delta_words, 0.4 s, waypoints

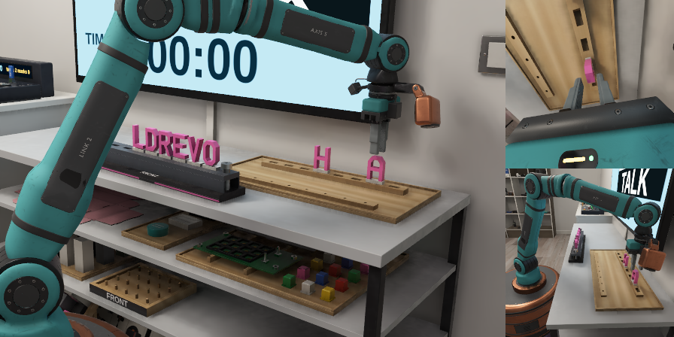R 306 308 1396, 0 100 0, 60 0 80, 26. Base. Camera 416, 1 25 97, 100 -3 0

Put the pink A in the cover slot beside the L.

R down 70 away 1 B500500500
